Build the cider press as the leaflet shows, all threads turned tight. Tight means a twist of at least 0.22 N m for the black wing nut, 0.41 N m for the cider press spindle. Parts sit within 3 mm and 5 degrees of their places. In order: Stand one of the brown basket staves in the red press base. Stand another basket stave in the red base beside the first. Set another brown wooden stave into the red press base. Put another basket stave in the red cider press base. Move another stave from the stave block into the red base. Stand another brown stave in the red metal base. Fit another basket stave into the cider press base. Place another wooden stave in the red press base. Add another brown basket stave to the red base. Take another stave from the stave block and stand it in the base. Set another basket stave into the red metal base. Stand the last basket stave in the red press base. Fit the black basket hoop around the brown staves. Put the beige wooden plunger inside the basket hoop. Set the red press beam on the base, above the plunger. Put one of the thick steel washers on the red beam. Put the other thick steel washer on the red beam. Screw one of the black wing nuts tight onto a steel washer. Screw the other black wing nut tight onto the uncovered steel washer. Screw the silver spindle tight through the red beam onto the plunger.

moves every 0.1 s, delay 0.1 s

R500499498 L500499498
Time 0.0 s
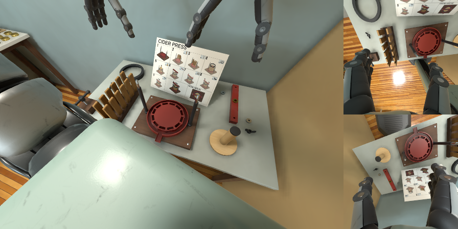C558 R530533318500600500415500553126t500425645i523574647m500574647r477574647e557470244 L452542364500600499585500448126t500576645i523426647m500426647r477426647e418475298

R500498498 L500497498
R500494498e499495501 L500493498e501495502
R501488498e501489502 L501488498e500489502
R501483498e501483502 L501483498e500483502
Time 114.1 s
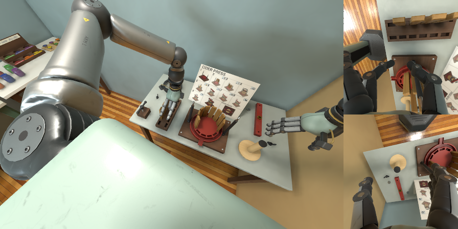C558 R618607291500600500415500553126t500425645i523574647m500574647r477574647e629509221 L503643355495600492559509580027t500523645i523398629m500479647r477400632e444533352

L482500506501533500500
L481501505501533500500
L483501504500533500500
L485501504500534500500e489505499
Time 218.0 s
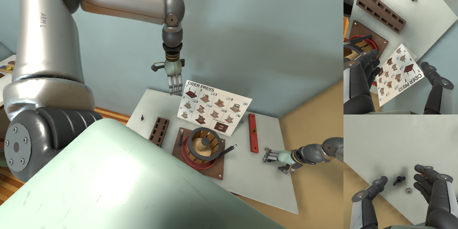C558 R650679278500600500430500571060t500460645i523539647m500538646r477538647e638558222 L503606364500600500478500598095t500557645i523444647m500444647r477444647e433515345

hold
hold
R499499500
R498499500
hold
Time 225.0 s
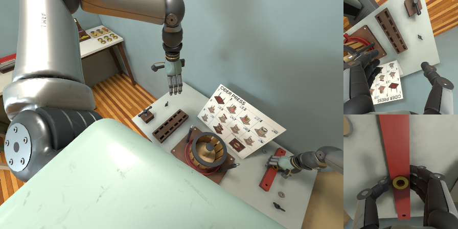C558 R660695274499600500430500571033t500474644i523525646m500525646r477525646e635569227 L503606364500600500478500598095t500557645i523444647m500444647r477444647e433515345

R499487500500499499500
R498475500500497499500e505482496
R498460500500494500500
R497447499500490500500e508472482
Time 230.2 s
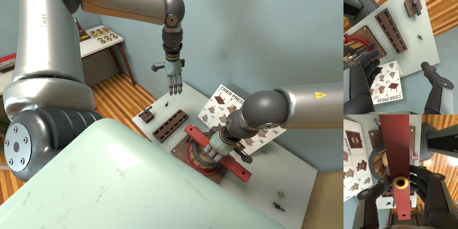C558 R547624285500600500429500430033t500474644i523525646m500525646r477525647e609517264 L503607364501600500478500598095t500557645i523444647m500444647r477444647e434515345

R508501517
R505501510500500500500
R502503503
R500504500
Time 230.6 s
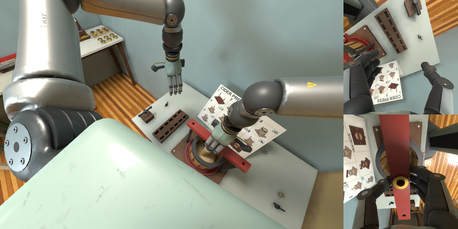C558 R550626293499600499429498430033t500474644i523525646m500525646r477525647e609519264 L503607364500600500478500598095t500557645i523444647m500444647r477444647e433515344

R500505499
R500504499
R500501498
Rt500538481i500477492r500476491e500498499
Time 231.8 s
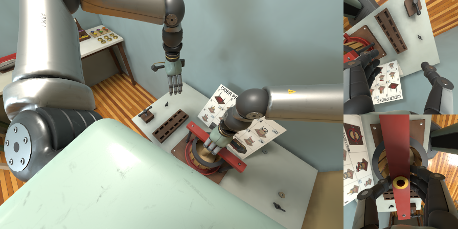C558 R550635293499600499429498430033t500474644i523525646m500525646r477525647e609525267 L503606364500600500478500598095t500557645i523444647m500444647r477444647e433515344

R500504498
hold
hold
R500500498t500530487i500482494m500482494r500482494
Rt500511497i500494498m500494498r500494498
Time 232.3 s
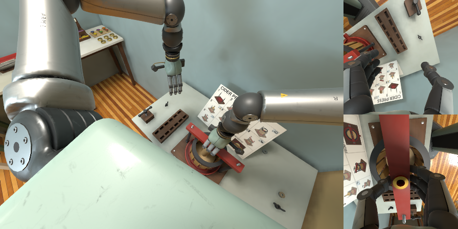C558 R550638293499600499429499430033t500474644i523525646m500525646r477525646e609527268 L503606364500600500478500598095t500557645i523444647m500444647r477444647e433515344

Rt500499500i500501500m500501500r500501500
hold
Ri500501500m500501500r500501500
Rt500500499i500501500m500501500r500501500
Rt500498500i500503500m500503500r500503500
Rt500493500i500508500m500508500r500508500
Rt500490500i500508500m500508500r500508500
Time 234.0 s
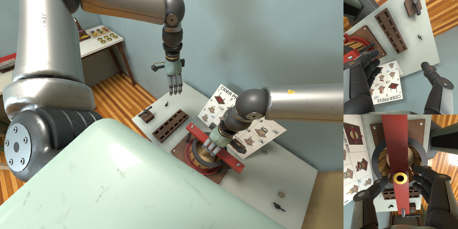C558 R550633293499600499429499430054t500463645i523535647m500535646r477535647e609523267 L503606364500600500478500598095t500557645i523444647m500444647r477444647e433515344

hold
hold
hold
Ri500501500
Rt500494502i500509501m500506502r500509501
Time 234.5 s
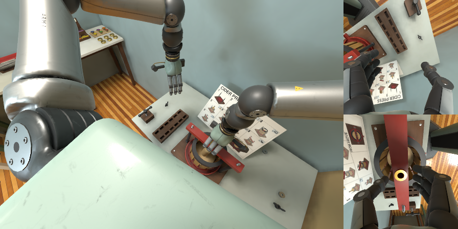C558 R550631294499600499429499430054t500463645i523535647m500535646r477535647e609521266 L503606364500600500478500598095t500557645i523444647m500444647r477444647e433515344

Rt500482503i500529501m500518503r500528501
Rt500473502i500554491m500531501r500551492
Rt500470499i500552485m500532498r500554484
Ri500535485r500540482
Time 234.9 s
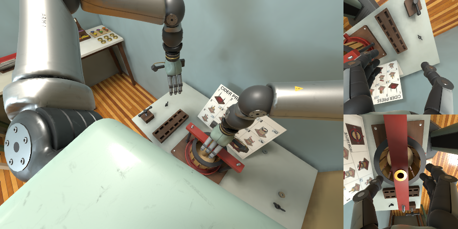C558 R550631294499600499429499430095t500445648i523574646m500558649r477572646e609521266 L503606364500600500478500598095t500557645i523444647m500444647r477444647e433515345

Rt500484497i500516490m500511498r500521487
Ri500508494r500509493
Ri500506495
R501497498t500500499i500505496m500498500
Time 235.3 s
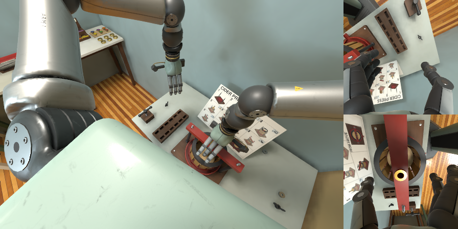C558 R550631294499600499429499430126t500426646i523599632m500574647r477601630e609521266 L503606364500600500478500598095t500557645i523444647m500444647r477444647e433515345

R506486497t500505500m500495500
R514475495500499500500t500508500m500492500
R531476491500497500500t500510499m500490499
R547484488500496500500t500510499m500490499e530489459
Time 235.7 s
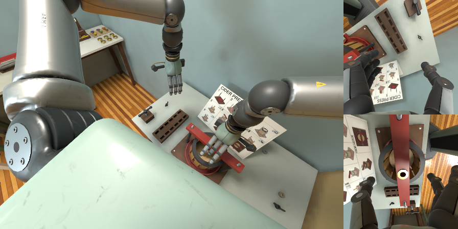C558 R555624292499600499430499429118t500431646i523603629m500567647r477602629e612518262 L503606364501600500478500598095t500557645i523444647m500444647r477444647e434515344

R556494487500497500500t500508499m500489499e532496455
R558502487500497500500t500507500m500490500e530504456
R558508487500497500500t500506500m500489500e527509458
R557510488500497500500t500506500m500489501e522511461
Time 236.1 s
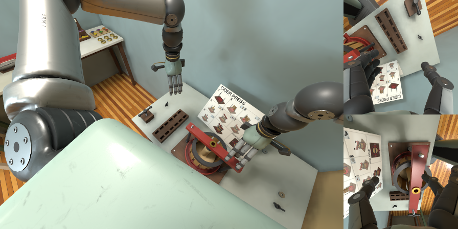C558 R579622288499600499434499425095t500441645i523603629m500554646r477602629e625516243 L503606364500600500478500598095t500557645i523444647m500444647r477444647e433515345

R557511491500497500500t500507500m500488496e518510464
R557511495t500508500m500488491
R558511500501498499500t500509500m500489487e513519476
R558512504501497499500t500509498m500490488e511522483
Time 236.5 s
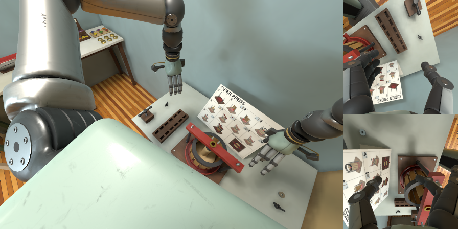C558 R605628285499600499436499423072t500448645i523603629m500538641r477602629e633521227 L503606364501600500478500598095t500557645i523444647m500444647r477444647e433515345

R557512508500497499500t500509494m500496493
R557512511500497499500t500509491m500496496
R554515513501497499500t500509489m500497499e502517508
R552520514501497499500t500509488e502522512
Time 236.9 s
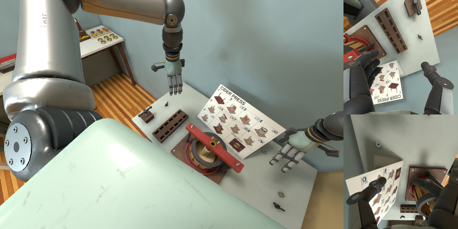C558 R630634289499600499440499420053t500460639i523603629m500531631r477602629e636528222 L503607364500600500478500598095t500557645i523444647m500444647r477444647e433515345

R547529512501497499500t500509492m500499500e501527516
R541537511501497499500t500507500i500498502m500489496r500498502e499532521
R534546509501497499500t500496504i500500501m500499500r500501500e497536523
R525551508501496499500t500498499e495536525
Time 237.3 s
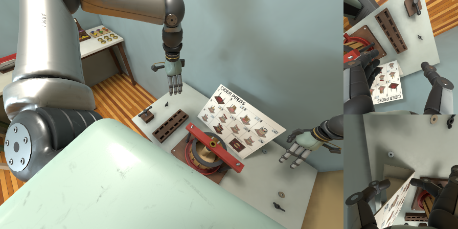C558 R650648294499600499443499418037t500470631i523602629m500524629r477602630e637539228 L503607364500600500478500598095t500557645i523444647m500444647r477444647e433515345

R518556506501496499500t500501497
R511557504501497499500
R506555503501497499500t500506498i500499500m500489496r500497502
R502549503501497499500t500502500i500502498m500501500r500499500
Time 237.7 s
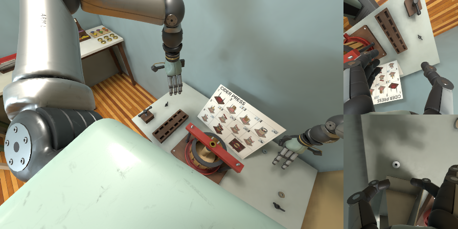C558 R658673295500600499448499415040t500469629i523601631m500527631r477603629e634555237 L503607364500600500478500598095t500557645i523444647m500444647r477444647e433515345

R497538504
R494529505t500499500r500502499
R495521505r500501500
R496517504i500503497m500501500
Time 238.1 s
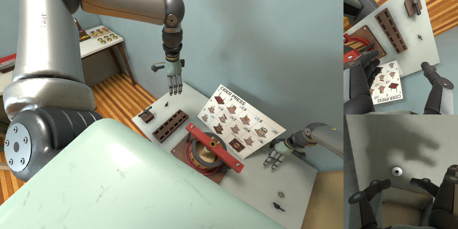C558 R658689297500600500450500414039t500471629i523601631m500528631r477603628e628568245 L503607364500600500478500598095t500557645i523444647m500444647r477444647e433515345

R497510502r500499501
R498504500
Ri500503497
R499499499
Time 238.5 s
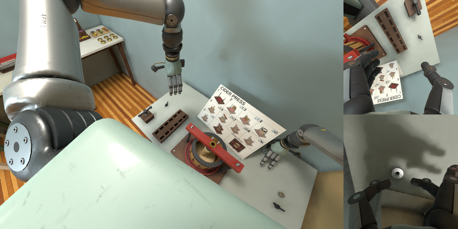C558 R657693298500600500450500414040t500470629i523600631m500528631r477603629e625572247 L503607364500600500478500598095t500557645i523444647m500444647r477444647e433515345

hold
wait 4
R498498499
hold
hold
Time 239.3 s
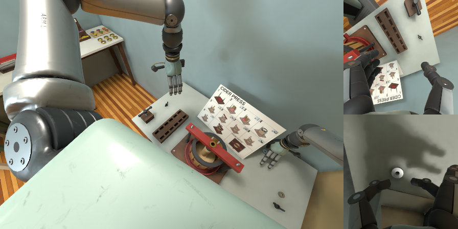C558 R657693299500600500450500414040t500470629i523600631m500528631r477602629e625572247 L503607364500600500478500598095t500557645i523444647m500444647r477444647e433515345

R499499499
hold
R501503500
R505509500
R505514500
R503514499
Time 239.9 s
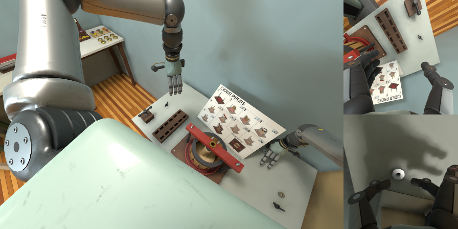C558 R658695299500600500450500414040t500470629i523600631m500528631r477602629e623575249 L503607364500600500478500598095t500557645i523444647m500444647r477444647e433515345

R501509499500500500500
R499503499
hold
hold
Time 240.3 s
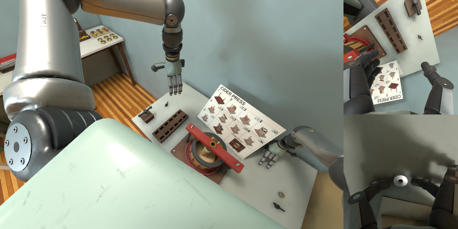C558 R659699299500600500450500414040t500470629i523600631m500528631r477602629e618580252 L503607364500600500478500598095t500557645i523444647m500444647r477444647e433515345

Rt500504500i500502498m500497500
Rt500505500m500495500
Rt500505500
Rm500495500
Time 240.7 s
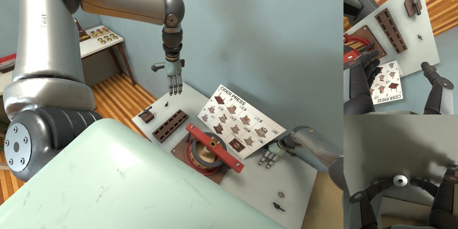C558 R659699299500600500450500414034t500473629i523600632m500525631r477602629e619580252 L503607364500600500478500598095t500557645i523444647m500444647r477444647e433515345

Rt500503500m500495500
Rm500495500
Rt500503500m500495500
Rt500503500m500495500
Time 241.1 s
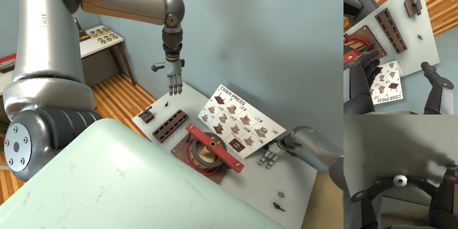C558 R659699299500600500450500414025t500476629i523600632m500519631r477602629e619580252 L503607364500600500478500598095t500557645i523444647m500444647r477444647e433515345

Rt500504500m500495500
Rt500500499m500498499
R499499498t500502498i500500499m500495497r500497502
Ri500497503r500494505
Rt500504499i500495504m500494498r500494505
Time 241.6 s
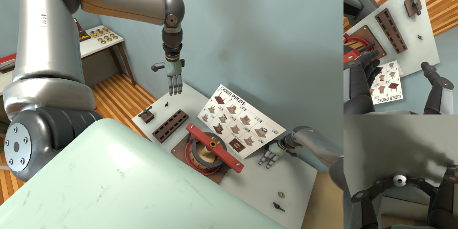C558 R659699299500600500450500414022t500477629i523599632m500517630r477602630e619580252 L503607364500600500478500598095t500557645i523444647m500444647r477444647e433515345

Rt500504499i500496503r500494505
Ri500496503r500494505
Ri500496503r500493505
hold
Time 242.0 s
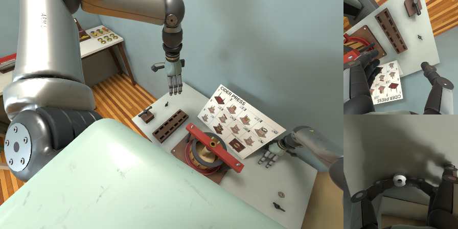C558 R659699299500600500450500414022t500477629i523594636m500517631r477595636e619580252 L503607364500600500478500598095t500557645i523444647m500444647r477444647e433515345

R499497498i500498502r500498501
R499493499t500504498r500497502
R500489498t500504498r500496502
R500486497
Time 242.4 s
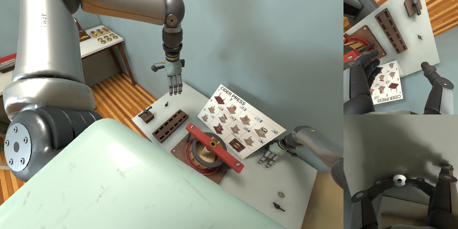C558 R659698299500600500450500414021t500478629i523591639m500516631r477591639e620579252 L503607364500600500478500598095t500557645i523444647m500444647r477444647e433515345

R501480495501499500500m500494497r500497502e513488489
R502473492500498500500r500496502e515482484
R503462492500494500500e518472484
R500450495500487501500
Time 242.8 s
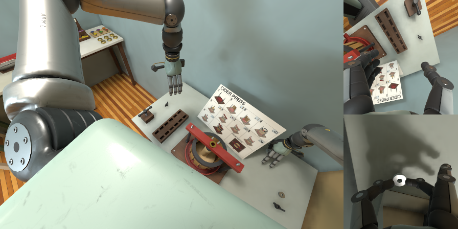C558 R660690297500600500451500413021t500478629i523589640m500517631r477587641e626572246 L503606364500600500478500598095t500557645i523444647m500444647r477444647e433515344

R496442498500482501500r500498501
R494437500500479500500
R491437500500477500500
R489438502499476500500
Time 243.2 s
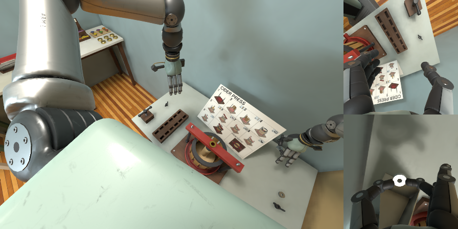C558 R659666297500600501474501404021t500478629i523589640m500517631r477583643e634553237 L502606364500600500478500598095t500557645i523444647m500444647r477444647e433515345

R486437503499474500500e501469494
R482439504500472501500e499469495
R477442506500473501500
R471444507500475500500
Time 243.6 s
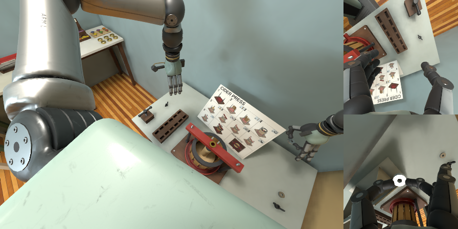C558 R654640299500600500512500401021t500478629i523589640m500517631r477583643e635538231 L503607364500600500478500598095t500557645i523444647m500444647r477444647e433515345

R463450510500477500500e491468506
R456459512499479500500
R450469515499480500500
R445481516499480501500
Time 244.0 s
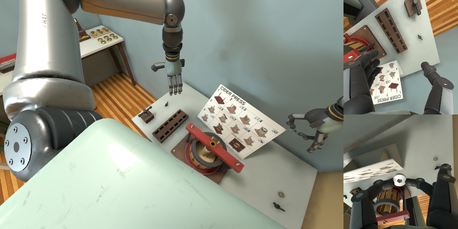C558 R639618303501600500546500411021t500478629i523589640m500517631r477583643e632524232 L503606364500600500478500598095t500557645i523444647m500444647r477444647e433515345

R440490517500480501500
R439496516500481500500
R440499513500481500500
R439500510500481500500e482494528
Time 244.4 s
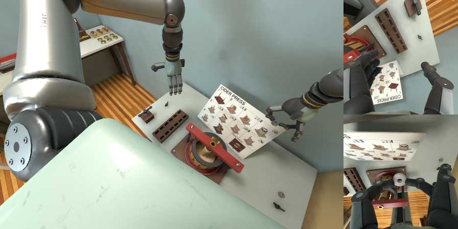C558 R614613311500600500570500429021t500478629i523589640m500517631r477583643e627520240 L503607364500600500478500598095t500557645i523444647m500444647r477444647e433515345

R439500507500481501500e480493527
R437498505500481501500
R438499501500481500500
R439500498500481500500
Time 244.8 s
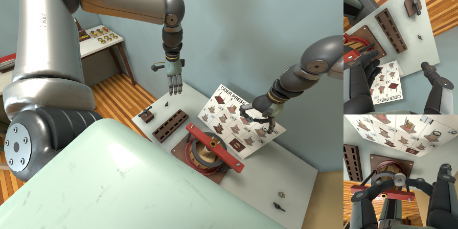C558 R590613315500600500586500449021t500478629i523589640m500517631r477583643e619516252 L503606364500600500478500598095t500557645i523444647m500444647r477444647e433515344

R439500496500481501500
R439501495500480501500
R439504494500477500500
R440508494500475500500
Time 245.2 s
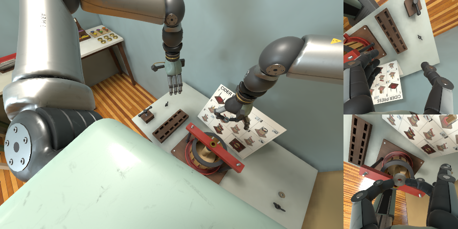C558 R559613314500600500598500481021t500478629i523589640m500517631r477583643e608515264 L503606364500600500478500598095t500557645i523444647m500444647r477444647e433515344

R443515494500475501500
R450524495500479501500e465510526
R465529496500485501500
R483526497501491500500
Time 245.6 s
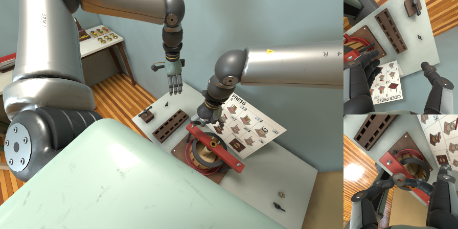C558 R535620312500600499599500516021t500478629i523589640m500517631r477583643e592517276 L503606364500600500478500598095t500557645i523444647m500444647r477444647e434515344

R496519498501495500500
R500509498
R501502498500500501500
hold
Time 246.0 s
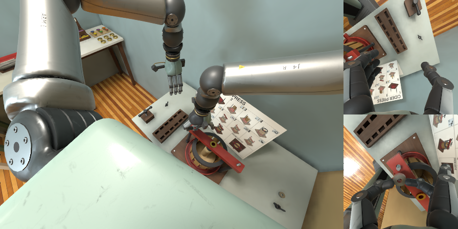C558 R530629312500600500597500526021t500478629i523589640m500517631r477583643e588522280 L503606364500600500478500598095t500557645i523444647m500444647r477444647e434515344

hold
hold
hold
hold
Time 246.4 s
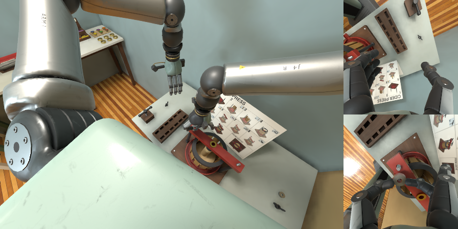C558 R530629312500600500597500525021t500478629i523589640m500517631r477583643e588522280 L503606364501600500478500598095t500557645i523444647m500444647r477444647e434515344

hold
R502500498
hold
hold
hold
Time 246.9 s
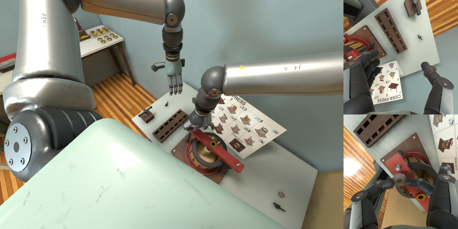C558 R530629312500600500597500525021t500478629i523589640m500517631r477583643e589522280 L503606364500600500478500598095t500557645i523444647m500444647r477444647e434515344

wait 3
R498499504501500499500
R495500510
R495501510
R497503507500500499500
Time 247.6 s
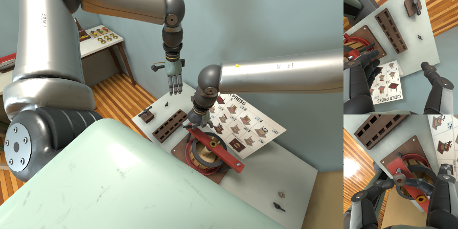C558 R529629315501600500597499525021t500478629i523589640m500517631r477583643e586522281 L503606364500600500478500598095t500557645i523444647m500444647r477444647e434515345

R499504503
R500505500501500500500
R500505499
R500506498
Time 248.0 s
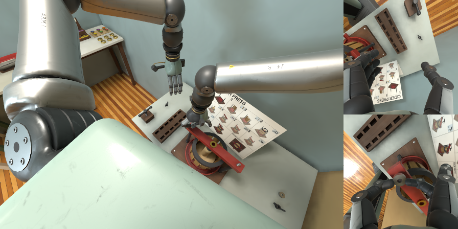C558 R528632316501600501597498525021t500478629i523589640m500517631r477583643e584524282 L503606364500600500478500598095t500557645i523444647m500444647r477444647e434515344

R500507498
R500508499t500503499m500495498
R500505499t500501499i500501500m500498499
Rt500499500m500501500
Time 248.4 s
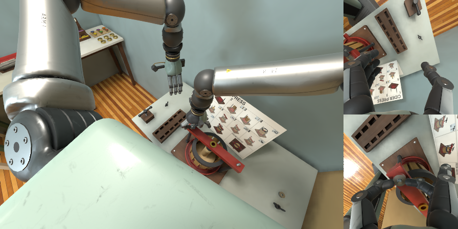C558 R528635316502600501597498525021t500478629i523589640m500516631r477583643e584526283 L503606364500600500478500598095t500557645i523444647m500444647r477444647e434515344

R501499498
Rt500498500i500500501m500502500
Rt500497500i500502499m500504500r500505497
Rt500496500i500505496m500506500r500509495
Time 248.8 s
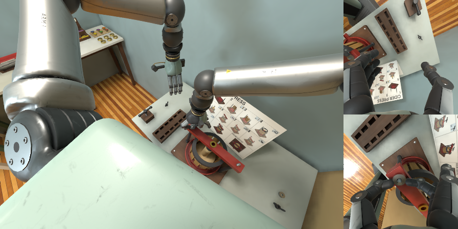C558 R528635316501600501597498525023t500477629i523590639m500517631r477583643e584526283 L503606364500600500478500598095t500557645i523444647m500444647r477444647e434515344

Rt500495500i500508493m500508500r500513492
Rr500512491
Rt500498500r500510492
Ri500505496r500507494
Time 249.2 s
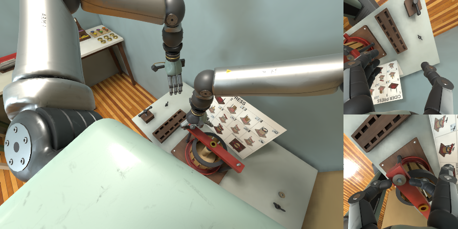C558 R528635316501600501597498525035t500472629i523593637m500525631r477596635e584526283 L503606364500600500478500598095t500557645i523444647m500444647r477444647e434515344

Ri500506496r500505496
Ri500505496
Rr500502499
Ri500506495
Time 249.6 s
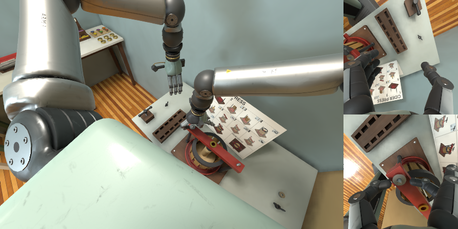C558 R528635316501600501597498525037t500472629i523597634m500526631r477602630e584526283 L503606364500600500478500598095t500557645i523444647m500444647r477444647e434515344

hold
hold
R500488498
R502477498t500499500m500502500
